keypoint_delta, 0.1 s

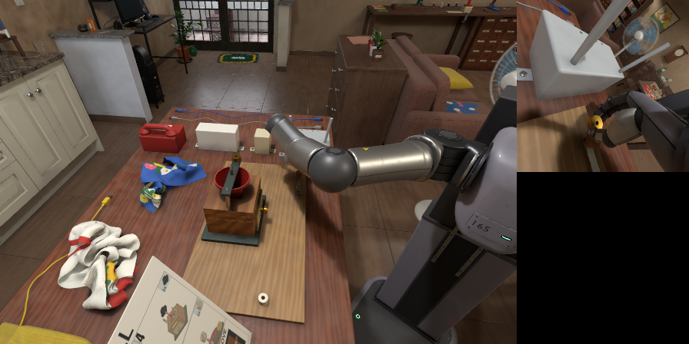R 140 583 733, 0 100 0, 93 0 36, 18, tips 13 22 104, 21 52 105, 5 53 105, -8 34 51. Base. Camera 1501, -1 65 76, 100 1 0

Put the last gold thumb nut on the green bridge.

R482444478518500499484500499t501517495i498492497m500491497r500500499
